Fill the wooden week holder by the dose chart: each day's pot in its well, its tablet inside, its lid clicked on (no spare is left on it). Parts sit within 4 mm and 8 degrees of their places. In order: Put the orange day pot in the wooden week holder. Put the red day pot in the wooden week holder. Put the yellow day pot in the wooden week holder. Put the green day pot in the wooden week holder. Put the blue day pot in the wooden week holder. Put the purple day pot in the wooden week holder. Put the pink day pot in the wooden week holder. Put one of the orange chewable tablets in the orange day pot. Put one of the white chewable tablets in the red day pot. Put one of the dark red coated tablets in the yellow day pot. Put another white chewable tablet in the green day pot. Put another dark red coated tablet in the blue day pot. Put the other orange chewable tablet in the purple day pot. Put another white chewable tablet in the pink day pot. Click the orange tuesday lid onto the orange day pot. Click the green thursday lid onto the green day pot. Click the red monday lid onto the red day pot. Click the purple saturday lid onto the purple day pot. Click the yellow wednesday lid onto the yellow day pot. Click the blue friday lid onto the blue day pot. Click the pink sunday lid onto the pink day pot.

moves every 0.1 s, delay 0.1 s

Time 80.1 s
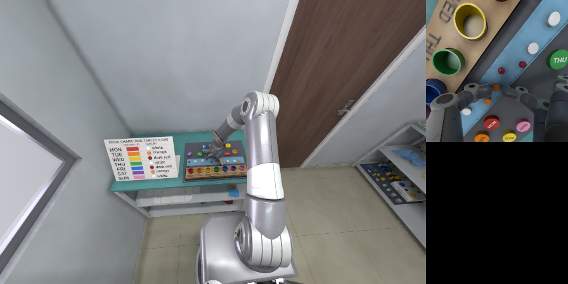C549 R507725399494600507438491578016t500479658i530621660m500518660r470624657e539573349

R500501500t500503500m500495500
Rt500504499m500495500
Rt500504499m500495500
Rt500501498i500503497m500497498r500499501
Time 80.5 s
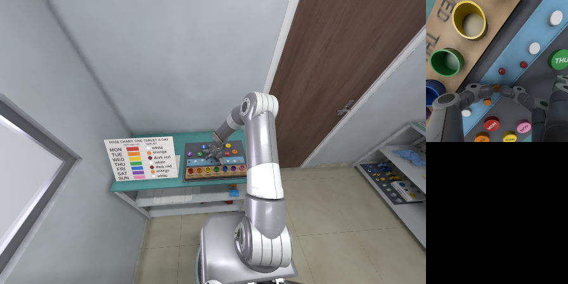C549 R507725399495600507438491578009t500482658i530621660m500514661r470624657e538573349

Rt500502498i500499500m500495497r500496503
R500496499i500496503m500495496r500494505
R499490499t500504498i500495504m500494497r500493506
R494481495i500497502r500493505
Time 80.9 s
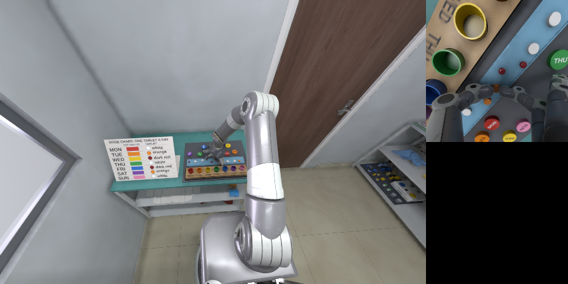C549 R507724399494600507438491578009t500481658i530615666m500514660r470620660e538573348

R487474489i500499501r500492506
R477473481r500492505e491477485
R469477474
R464486469i500500499r500494504
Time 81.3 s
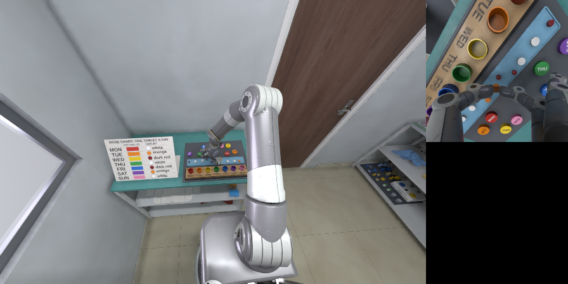C549 R499714393494600507438491578009t500481658i530611668m500514660r470611667e536564343

R461494467
R464498470r500496503
R469499474r500495503
R478500481r500494503
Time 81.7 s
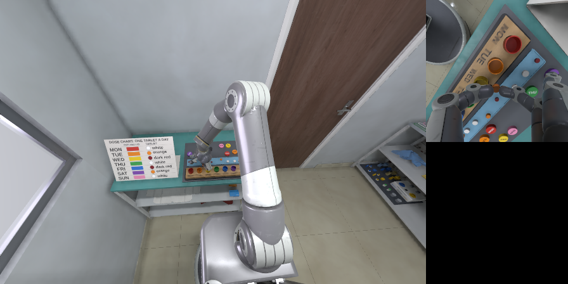C549 R483711380495600507439491578009t500481658i530606672m500514660r470606670e524558337

R487500489r500494503
R494500495
hold
hold
